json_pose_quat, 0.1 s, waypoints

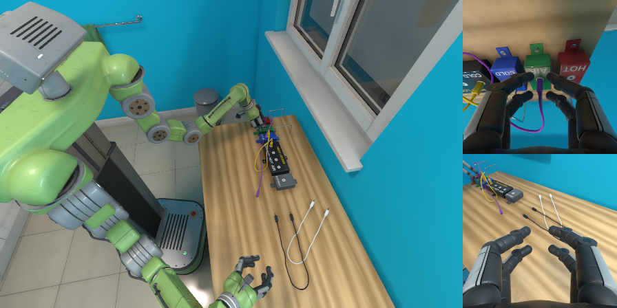R 561 -269 180, 52 66 -55, 79 -62 0, 28, tips 18 -22 146, 18 22 147, -18 22 146, -18 -22 147. L 561 471 69, 48 7 -87, -14 99 0, 18, tips 18 17 147, 18 -17 146, -18 -19 146, -18 19 146. Base. Camera 508 -384 924, -9 59 -80, 99 10 -3
{"right": {"position": [0.561, -0.269, 0.180], "rotation": [0.208, -0.791, -0.385, -0.428], "gripper": 0.028, "thumb": [0.018, -0.022, 0.146], "index": [0.018, 0.022, 0.147], "middle": [-0.018, 0.022, 0.146], "ring": [-0.018, -0.022, 0.147]}, "left": {"position": [0.561, 0.471, 0.069], "rotation": [0.251, -0.066, 0.966, 0.017], "gripper": 0.018, "thumb": [0.018, 0.017, 0.147], "index": [0.018, -0.017, 0.146], "middle": [-0.018, -0.019, 0.146], "ring": [-0.018, 0.019, 0.146]}, "base": [0.000, 0.000, 0.000]}

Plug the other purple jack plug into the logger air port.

{"right": {"position": [0.561, -0.270, 0.180], "rotation": [0.207, -0.790, -0.385, -0.429], "middle": [-0.018, 0.023, 0.147], "ring": [-0.018, -0.023, 0.147]}, "left": {"position": [0.555, 0.470, 0.073], "rotation": [0.252, -0.065, 0.965, 0.018], "gripper": 0.026, "thumb": [0.018, 0.022, 0.147], "index": [0.018, -0.021, 0.146], "middle": [-0.018, -0.022, 0.146], "ring": [-0.018, 0.021, 0.146]}}
